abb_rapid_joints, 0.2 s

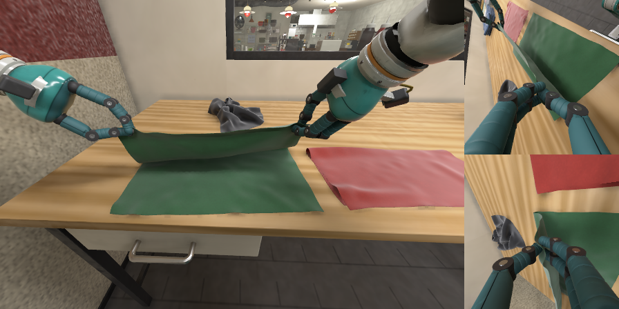R joints 54 57 -52 122 41 -73 -106, 498 -149 923, 60 19 -78, -80 7 -60, 0, tips 0 -7 146, 12 4 147, -12 4 148. L joints 71 79 -84 97 -34 37 121, 485 218 923, 21 -73 -65, -49 49 -72, 0, tips 0 3 146, 12 -2 147, -12 -5 147. Torso joints 487. Base. Head 0 35. Camera 196 0 1061, 82 0 -57, 0 -100 0
T_ROB_R: MoveAbsJ [54.0,57.1,-51.6,122.2,40.7,-72.9,-106.2], vmax, fine, tool0;
T_ROB_R: g_MoveTo 0.0;
T_ROB_R: Set_thumb [0.0,-6.8,146.3];
T_ROB_R: Set_index [11.5,3.5,147.5];
T_ROB_R: Set_middle [-11.5,3.6,148.4];
T_ROB_L: MoveAbsJ [71.4,79.2,-84.3,97.0,-33.7,37.1,121.3], vmax, fine, tool0;
T_ROB_L: g_MoveTo 0.0;
T_ROB_L: Set_thumb [0.0,3.4,145.7];
T_ROB_L: Set_index [11.5,-1.8,146.9];
T_ROB_L: Set_middle [-11.5,-4.6,147.1];
Set_torso [486.6];
Set_base [0.0,0.0,0.0];
Set_head [0.0,34.9];

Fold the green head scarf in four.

T_ROB_R: MoveAbsJ [51.5,57.9,-52.5,125.9,36.6,-73.4,-103.9], vmax, fine, tool0;
T_ROB_R: Set_thumb [0.0,5.6,140.5];
T_ROB_R: Set_index [11.5,-6.7,142.9];
T_ROB_R: Set_middle [-11.5,-7.9,143.3];
T_ROB_L: MoveAbsJ [70.1,80.1,-84.5,99.8,-34.9,36.5,118.8], vmax, fine, tool0;
T_ROB_L: g_MoveTo 0.3;
T_ROB_L: Set_thumb [0.0,-1.1,143.6];
T_ROB_L: Set_index [11.5,1.6,145.5];
T_ROB_L: Set_middle [-11.5,0.2,145.1];
